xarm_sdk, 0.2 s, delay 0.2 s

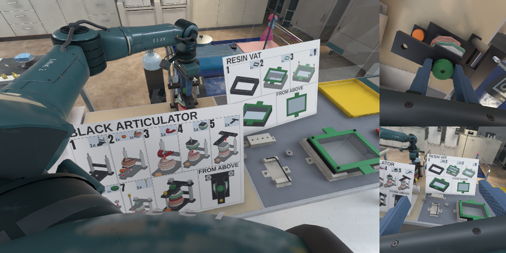R 289 -280 1264, 67 72 -18, 73 -59 35, 110. L 574 371 988, 0 0 -100, 50 87 0, 34. Base. Head 33 47. Camera 96 43 1410, 57 37 -74, 55 -84 0
right.set_servo_cartesian([288.5, -279.5, 1264.2, 116.8, -66.7, 112.5])
right.set_gripper_position(850)
left.set_servo_cartesian([574.4, 371.3, 987.6, -179.9, 0.0, 150.0])
left.set_gripper_position(265)
base.move(0.0, 0.0, 0.0)
head.move(33.1, 47.5)

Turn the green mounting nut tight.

left.set_servo_cartesian([574.5, 371.4, 984.6, -179.9, 0.0, 147.9])
left.set_gripper_position(198)
base.move(0.0, -0.2, 0.0)
head.move(33.0, 47.4)
